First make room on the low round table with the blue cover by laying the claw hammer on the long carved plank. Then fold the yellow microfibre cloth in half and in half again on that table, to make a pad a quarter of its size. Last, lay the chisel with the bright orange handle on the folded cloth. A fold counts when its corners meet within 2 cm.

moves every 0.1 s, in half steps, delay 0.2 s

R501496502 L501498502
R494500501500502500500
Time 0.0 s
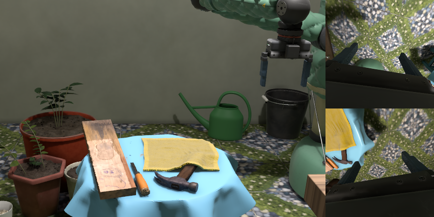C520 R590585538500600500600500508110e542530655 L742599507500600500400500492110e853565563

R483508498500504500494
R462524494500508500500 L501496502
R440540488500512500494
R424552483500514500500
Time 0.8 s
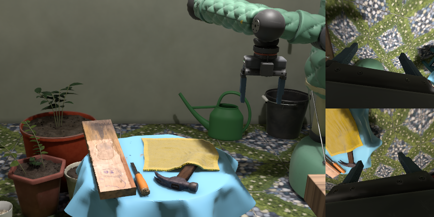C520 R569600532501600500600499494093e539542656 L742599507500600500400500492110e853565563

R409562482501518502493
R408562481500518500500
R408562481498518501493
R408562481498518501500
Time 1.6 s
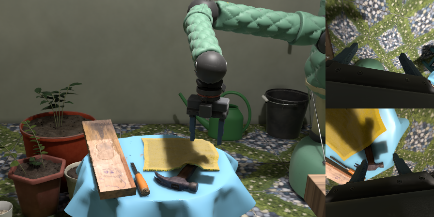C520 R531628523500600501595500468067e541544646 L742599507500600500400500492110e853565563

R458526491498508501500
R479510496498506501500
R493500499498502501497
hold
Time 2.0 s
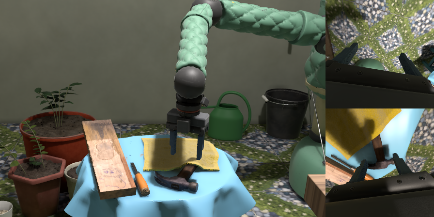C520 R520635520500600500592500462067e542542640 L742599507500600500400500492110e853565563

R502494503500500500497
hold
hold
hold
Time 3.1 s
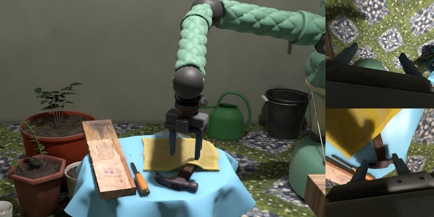C520 R520634520500600500592500462064e542543641 L742599507500600500400500492110e853565563

R501508502
R501522502500498500496
R501542502500496500500
R501552502
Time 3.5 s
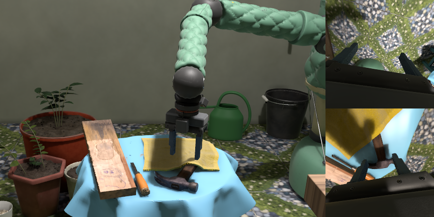C520 R520636520500600500592500462064e542543639 L742599507500600500400500492110e853565563

R501550502498498501500
R502540503
R502532503
R501524502
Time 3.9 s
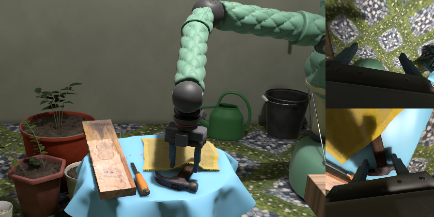C520 R520647520500600500593500464060e543544636 L742599507500600500400500492110e853565563

R501512502
hold
hold
R502492503500500500460
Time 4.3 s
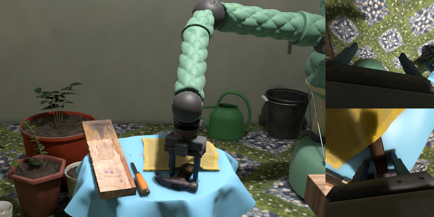C520 R520652520500600500593500464060e544545634 L742599507500600500400500492110e853565563

R502494503500500500460
R502494503500500500460
R502494503500500500460
R501494502500500500490
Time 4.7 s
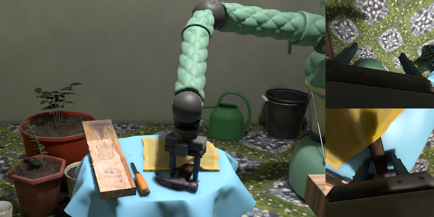C520 R521652520500600500593500464037e544545634 L742599507500600500400500492110e853565563

R501494502500500500490
R502494503500500500490
hold
hold
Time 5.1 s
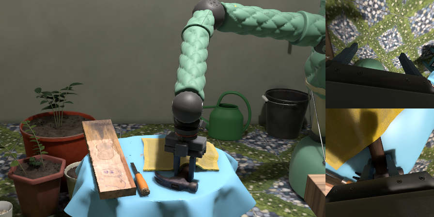C520 R521652520500600500593500464032e544545634 L742599507500600500400500492110e853565563

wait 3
R497486495
R493478483
R486464464
R480454449
R475450436498500504500
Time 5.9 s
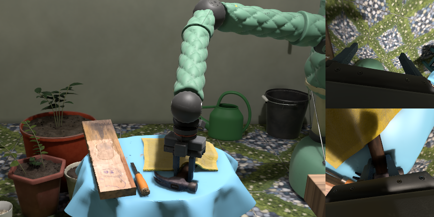C520 R519650518501600501593500464032e546543630 L742599507500600500400500492110e853565564

R470452432
R467458445
R463466471498496501500
R451472507498488501500
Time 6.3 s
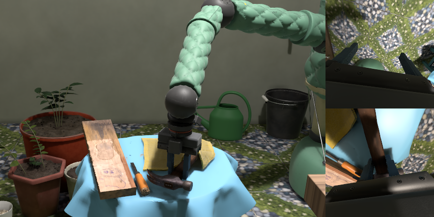C520 R514642504500600501593500464032e552540615 L742599507500600500400500492110e853565563

R441478543498482501500
R434484570498480501500
R432486582498478501500
R432488587498476501500
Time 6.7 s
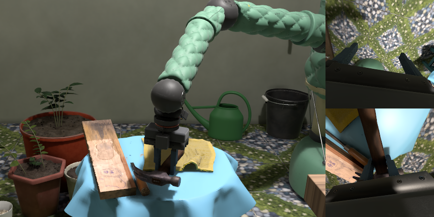C520 R503639507500600501596500472032e550542620 L742599507500600500400500492110e853565564

R430490588498476501500
R432490587498478501500
R432488587498478501500
R433488589500478500500 L503498501
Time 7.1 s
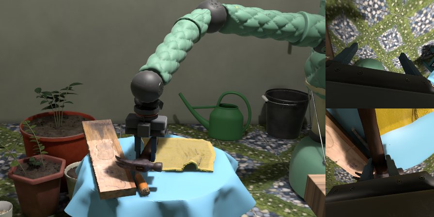C520 R489638524500600500599500489032e543549636 L742599507500600500400500492110e853565564

R433488589500478500500
R434488590498478501500 L503498501
R436488589498478501500
R438488588500478500500
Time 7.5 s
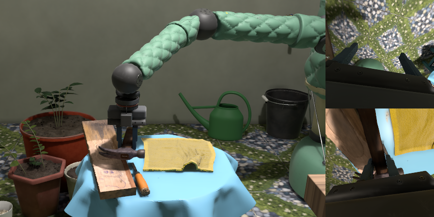C520 R474637542500600500600500506032e538561651 L742599507500600500400500492110e853565564

R440490585501478502500 L501496502
R453498571499482503500
R467508551498488501500
R484518528
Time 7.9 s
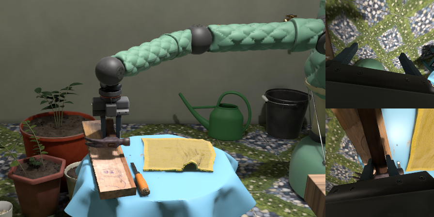C520 R460637559500600500598500521032e537577660 L742599507500600500400500492110e853565564

R496526514e497472486 L503498501
R504524507498498501500e497472486
R506514506e497478486
Re499486489
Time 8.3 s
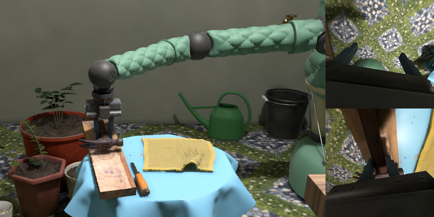C520 R456644563500600501597500525032e537576660 L742599507500600500400500492110e853565564

R506494503e498488488
Re497490490 L501498502
hold
hold
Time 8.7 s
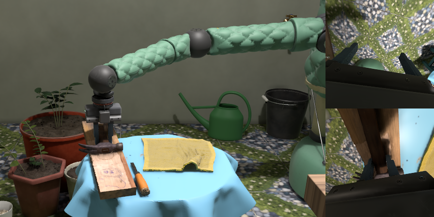C520 R456646563500600500597500525032e537576660 L742599507500600500400500492110e853565564

hold
R506490506
hold
R507494505500500500523
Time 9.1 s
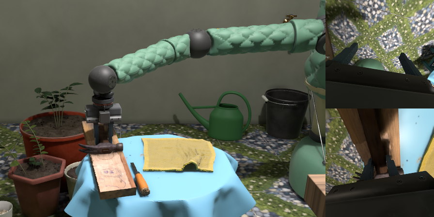C520 R456646563500600500597500525032e537576661 L742599507500600500400500492110e853565564

hold
hold
hold
hold
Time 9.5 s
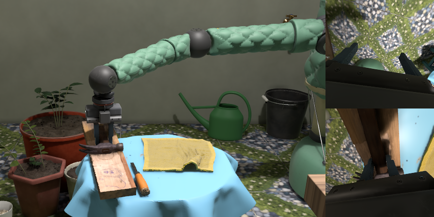C520 R456646563500600501597500525045e537576660 L742599507500600500400500492110e853566564

hold
hold
hold
hold
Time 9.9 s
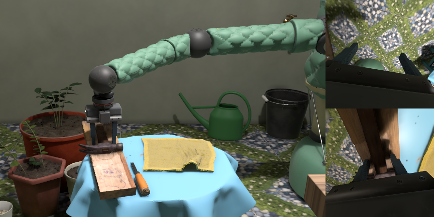C520 R456646563500600500597500525055e537576660 L742599507500600500400500492110e853566563

hold
hold
hold
R506494503
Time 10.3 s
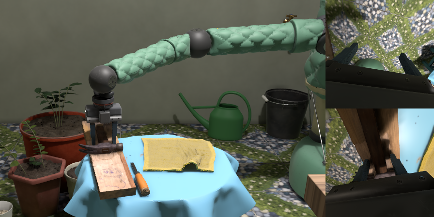C520 R456646563500600500597500525055e537576660 L742599507500600500400500492110e853566563

hold
hold
hold
hold
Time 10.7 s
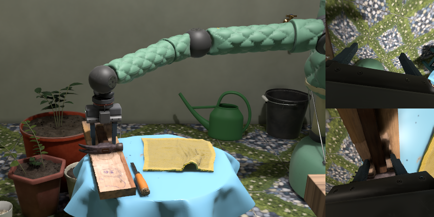C520 R456646563500600500597500525055e537575660 L742599507500600500400500492110e853566563

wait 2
R506482506
R507468505500502500500
R508450502
R513440499500502500500
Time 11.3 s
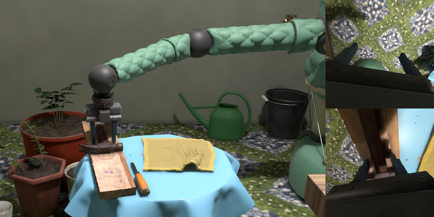C520 R456643563500600500597500525055e537576660 L742599507500600500400500492110e853566563

R533442493500502500500
R554458485500504500497
R577474477500506500500
R594484472500506500500
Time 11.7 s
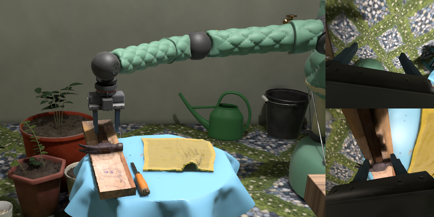C520 R462633561500600500597500523055e537580663 L742599507500600500400500492110e853566564

R606494467500506500496
R607500466499506498491
R606504467499506498500
R607504466499506498495
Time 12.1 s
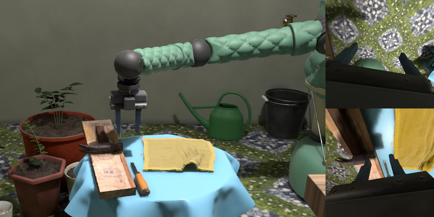C520 R482632554499600500598501518043e538589667 L742599507500600500400500492110e853565563

R609504465499506498500e499496494
R606504467499506498495e498486492
R606504467499506498500
R605504466499506498496
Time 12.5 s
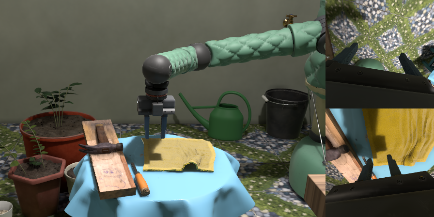C520 R504633547499600500599501513033e538591668 L742599507500600500400500492110e853565563

R605506466499506498500
R601508468502506499500
R596510471500506500500 L501496502
R586510474499504498500e494440469
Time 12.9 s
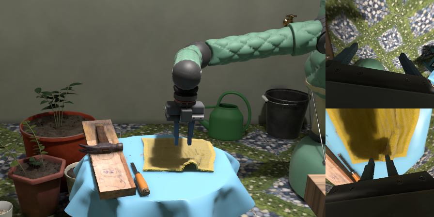C520 R525635540499600500600501509029e538588665 L742599507500600500400500492110e853565563

R563510481499502498500e495444475
R540504489499502498500
R517500497
R507498501
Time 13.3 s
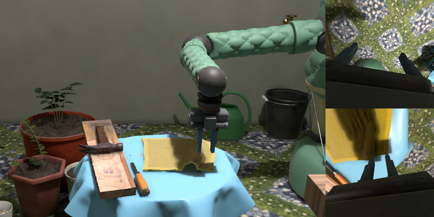C520 R538638536499600500600501507029e537581662 L742599507500600500400500492110e853565563

hold
hold
R502508503500504500500
R502524503500508500500
R503542505500514500500
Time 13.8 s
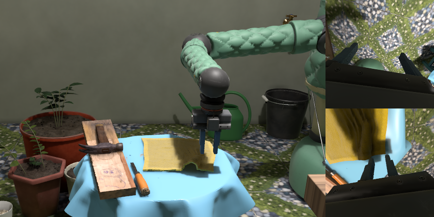C520 R539638535500600500600500506029e537581662 L742599507500600500400500492110e853565563

R503548505500516500500
R503542505500512500500
R503530505
R500520504
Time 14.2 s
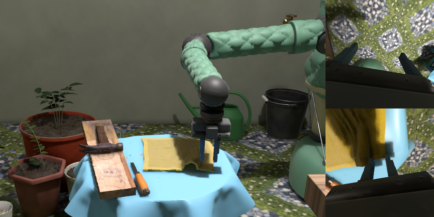C520 R540648535500600500600500496029e537580661 L742599507500600500400500492110e853565563

R500516504
R502508503
hold
R502500503500500500497
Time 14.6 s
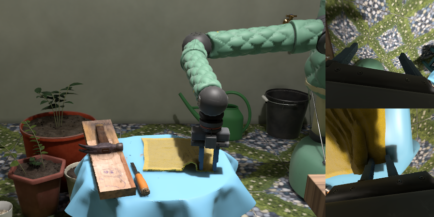C520 R540652536500600500600500495029e537579661 L742599507500600500400500492110e853565563

hold
hold
hold
hold
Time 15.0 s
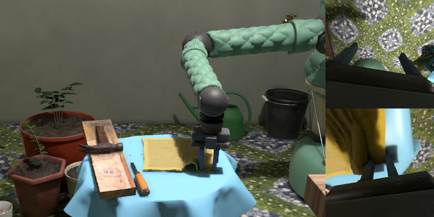C520 R540652536500600500600500495029e537579661 L742599507500600500400500492110e853565563

hold
R503500505500498500497
hold
hold
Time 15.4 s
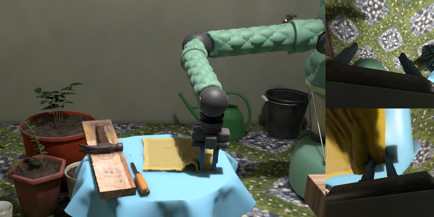C520 R540652535500600500600500495023e537579661 L742599507500600500400500492110e853565563

R502500503499500498497
hold
R503500505500500500497
hold
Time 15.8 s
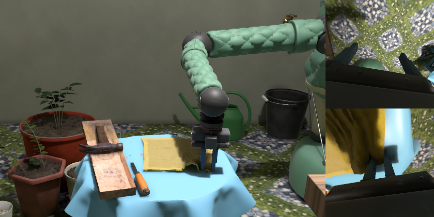C520 R540652535500600500600500496021e537579661 L742599507500600500400500492110e853565563

hold
R501500506499500498497
hold
R502500503500500500497
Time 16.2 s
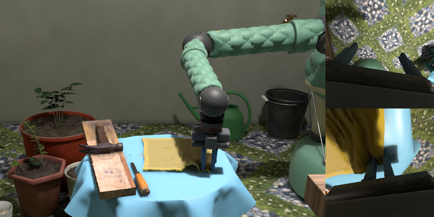C520 R540652535499600500600501496015e537580661 L742599507500600500400500492110e853565563

hold
hold
hold
R501500506500500500497
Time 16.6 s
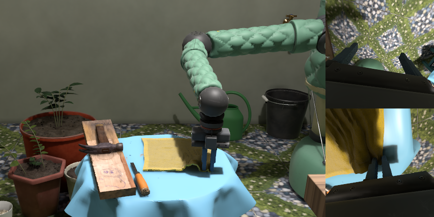C520 R540652535499600500600501495012e537579661 L742599507500600500400500492110e853565563

hold
R503500505500500500497
hold
hold
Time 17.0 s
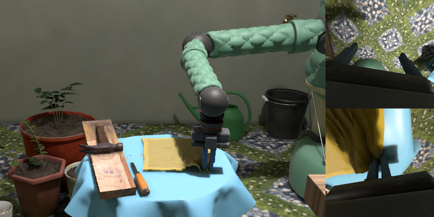C520 R539652535499600500600501495009e537579661 L742599507500600500400500492110e853565563

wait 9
R500488504501500497500
R496472505500498496500
R490450503501498493500
R486434503500498491500e499484494
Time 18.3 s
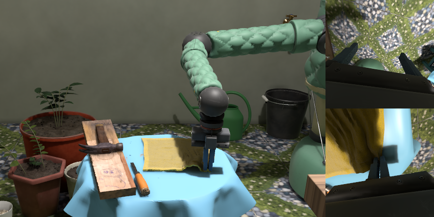C520 R539651536500600500600500495004e537580661 L742599507500600500400500492110e853565563

R476428502500498488500
R464432502500496484500
R447438500502496478500
R434446501500494472500
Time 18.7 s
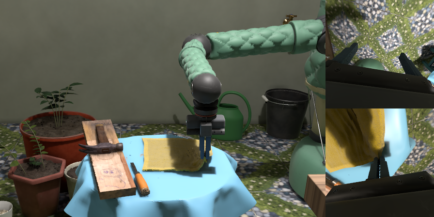C520 R535639536508600500600492497004e537581662 L742599507500600500400500492110e853565563

R425458501501494469500
R429478504502494471500
R439490502501496477500
R454502503499498482500
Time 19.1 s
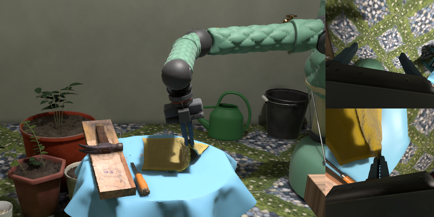C520 R521631535528596502596472501004e537566655 L742599507500600500400500492110e853565563

R460510502498498485500
R463514503498498485500
R467518503499498487500e523462423
R470522503499498487500e525472414
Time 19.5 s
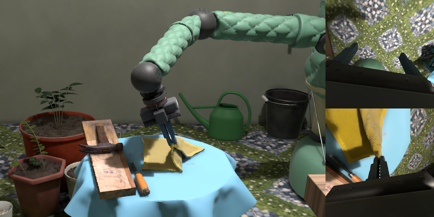C520 R510632535541591503591459503004e540552645 L742599507500600500400500492110e853565563

R471520502499498487500e527486411
R471526502499498487500e531502409
R473530501499498489500e529518410
R479532503500498491500e528532420
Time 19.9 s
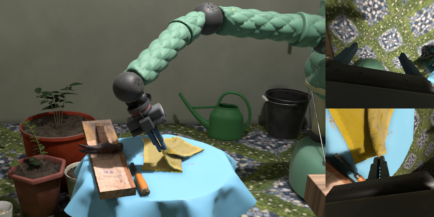C520 R503638534550587503586450504004e544549630 L742599507500600500400500492110e853565563

R486528503501500493500e526534432
R494518501500500496500e522528446
hold
R502496503
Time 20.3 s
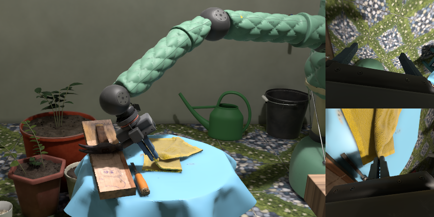C520 R499645534556583503583444505004e548552619 L742599507500600500400500492110e853565563

hold
hold
hold
R502494503500500500518
